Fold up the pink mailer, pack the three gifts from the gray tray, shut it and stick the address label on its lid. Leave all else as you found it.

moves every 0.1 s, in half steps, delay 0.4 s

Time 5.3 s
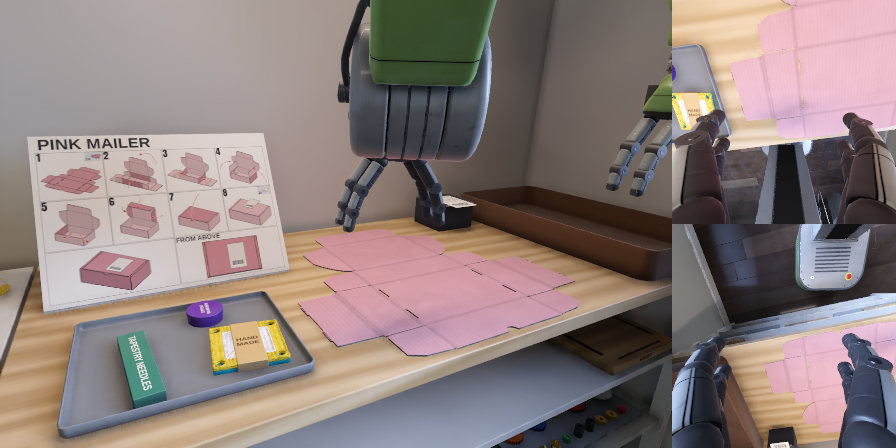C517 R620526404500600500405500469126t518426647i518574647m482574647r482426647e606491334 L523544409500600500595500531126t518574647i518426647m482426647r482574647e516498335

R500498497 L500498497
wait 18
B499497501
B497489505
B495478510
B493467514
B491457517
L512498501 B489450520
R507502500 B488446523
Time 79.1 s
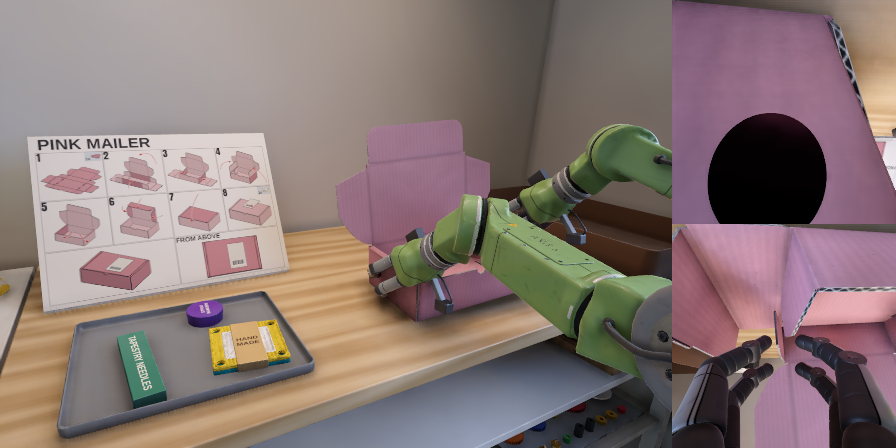C517 R584560449464570561413499450025t518479647i518521646m482521647r482479646e656534356 L527580429462564567413500451005t518513644i518493642m482493644r482512645e570537314

Lt501499500i500501500m500507497r500489496
Lt501499500i500500501m500506498r500490497
Li500499501
Lt500500499m500505498r500491497
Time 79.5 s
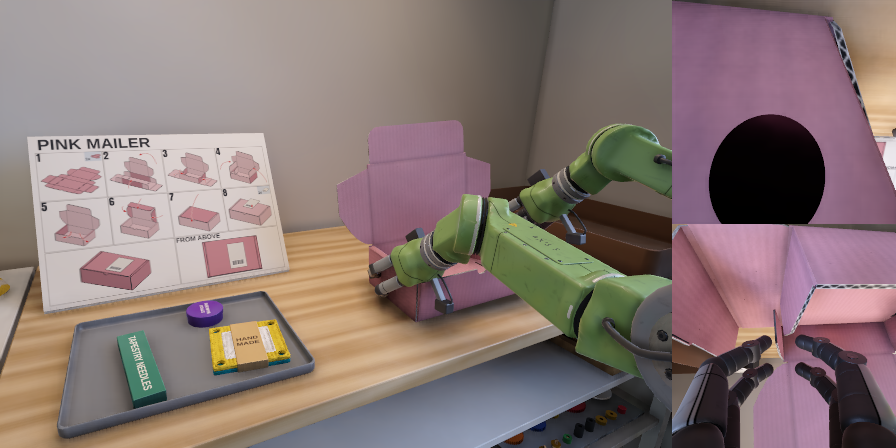C517 R584560449464570561413499450025t518479647i518521646m482521647r482479646e656534356 L527580429462564567413500451005t518514644i518493642m482493644r482513645e570537314

Li500498502
L495548494t499500500r500492497
L498534493
L499518494m500505499
L501502496t501500500
L502488497
L502486497m500505498
Li500499500r500493498
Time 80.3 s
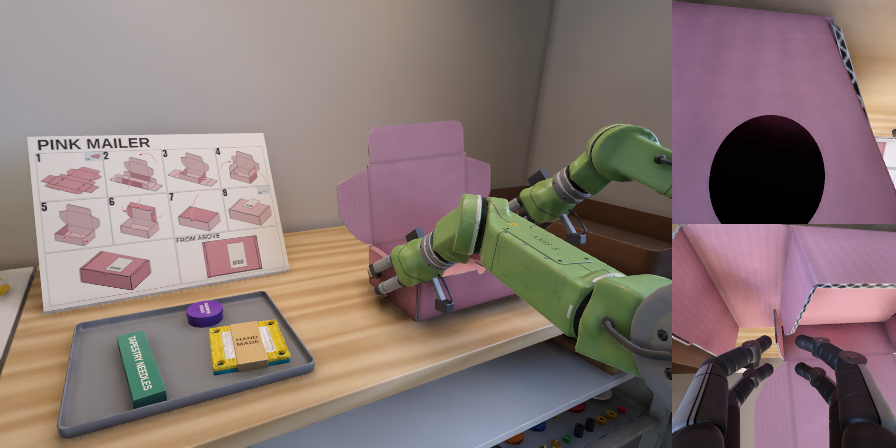C517 R584561449464570561413499450025t518479647i518521646m482521647r482479646e656534356 L527580429463565566413500451007t518515644i518493642m482492644r482513645e570537314

L501494498
hold
hold
hold
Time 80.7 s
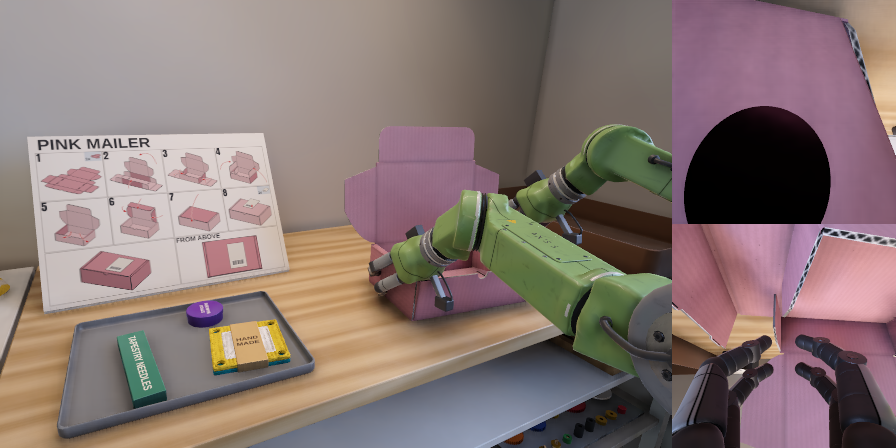C517 R583561450464571561413499450025t518479647i518521646m482521647r482479646e656534356 L527579429463565567413500452010t519517645i518491644m482491645r482513645e570537313

Lt500499500m500503499r500497499
Lt500501500m500501500r500500501
Li500499500m500499500r500501500
Lt500502500i500498500m500499500r500501499
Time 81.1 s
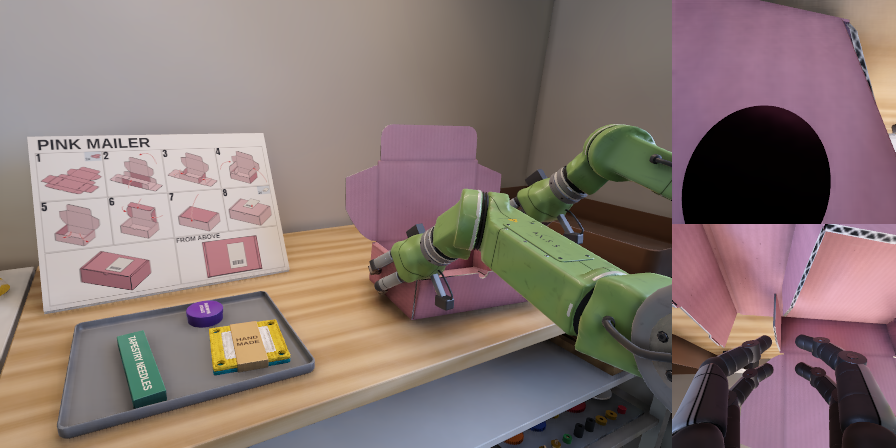C517 R583561450464571561413499450025t518479647i518521646m482521647r482479646e656534356 L527578429463564567412500452011t519517645i518490643m482491645r482512646e570537313

Lt500502500i500497500m500498500r500501499
Lt500502499i500497500m500498499r500502499
Lt500505500i500491501m500490500r500508500
Lt500504501i500489502m500488500r500509500
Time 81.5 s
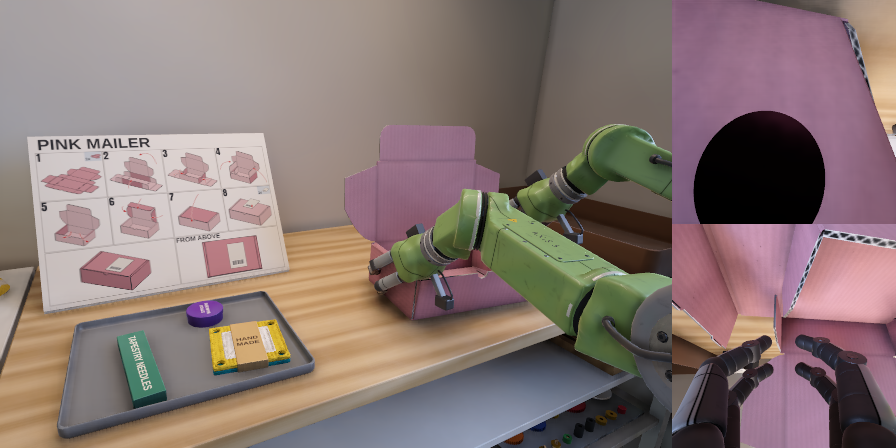C517 R583561450464571561413499450025t518479647i518521646m482521647r482479646e657534356 L527578429463564567412500452013t519519645i518490644m482489645r482515647e570537313

Lt500501501i500489502m500491501r500506500
Lt500500501i500491502m500496501r500502500
Li500494502
hold
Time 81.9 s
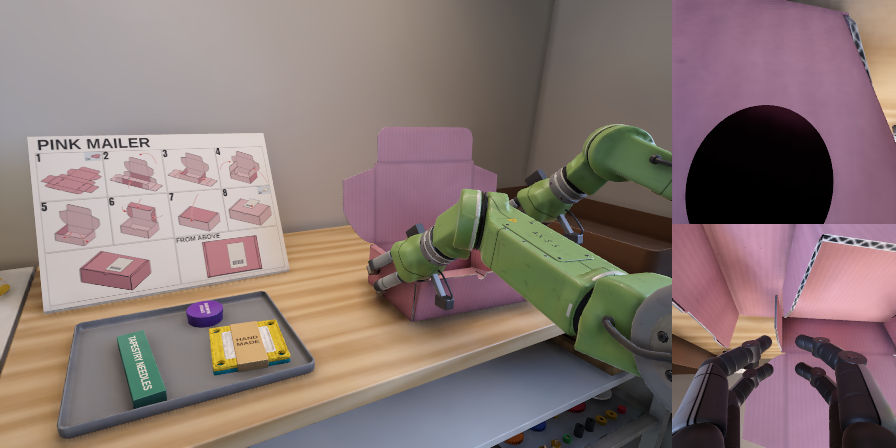C517 R583561450464571561413499450025t518479647i518521646m482521647r482479646e657534356 L527578429463564567412500452021t519522645i518484644m482485645r482518646e570537313

L501492498i500500501
L501478498i500502500
L501476498i500504500
L501488498i500503499m500501500
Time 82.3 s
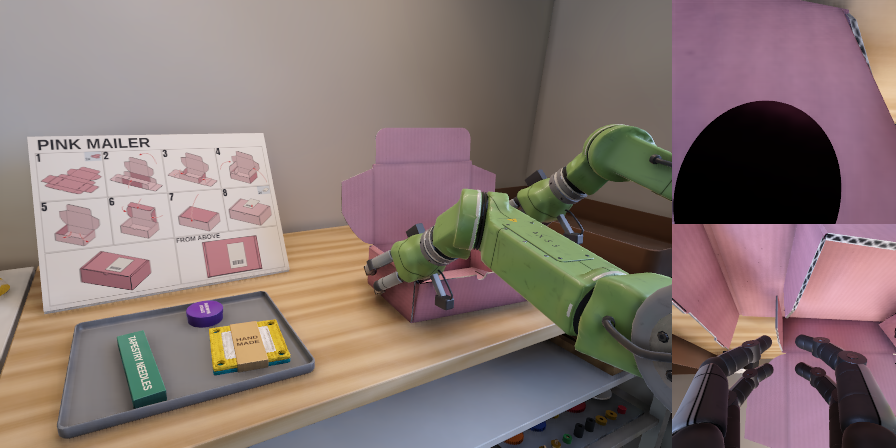C517 R583561450464571561413499450025t518479647i518521646m482521647r482479646e657534356 L527578429463564567412500452037t519524646i518471647m482476646r482524646e570537313

Lt500496499i500508498m500506499r500494499
Li500507498r500495499
Lm500504499
Lt500496499m500502499
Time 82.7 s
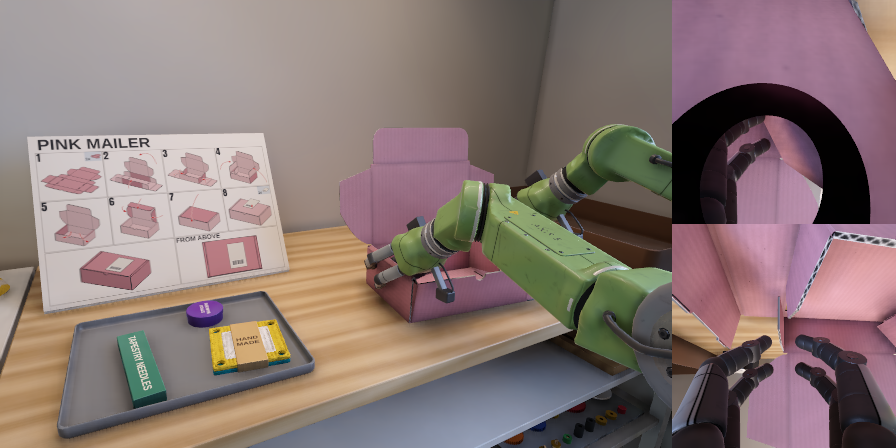C517 R583561450464571561413499450025t518479647i518521646m482521647r482479646e657534356 L527575429463564567412500452036t519524646i518472648m482476646r482524646e570536313

Lt500493498i500509497m500506498r500494498
Lt500490497i500514496m500510497r500489497
L501500498t500490497i500515496m500510497r500489497
Li500516495m500508497r500490497
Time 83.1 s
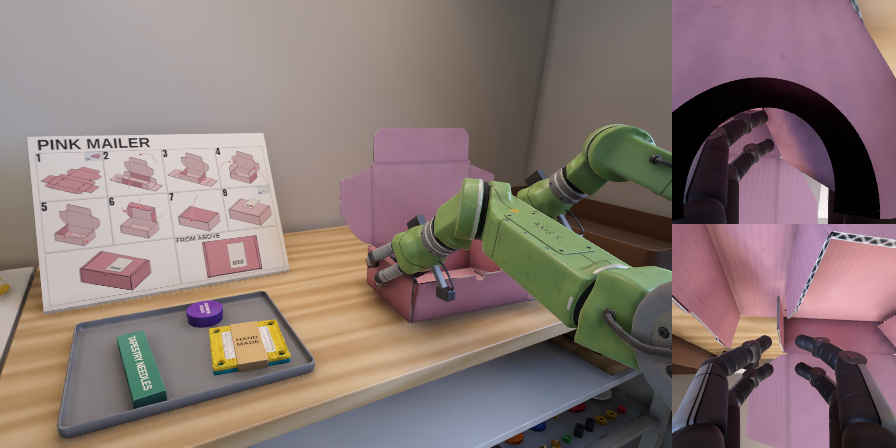C517 R583561450464571561413499450025t518479647i518521646m482521647r482479646e657534356 L527575429463564567412500452032t519522646i518474647m482482645r482520645e570536313

L500500497t500492497
L500500497m500508497
L501500498t500491497i500515495r500490496
Lm500509496
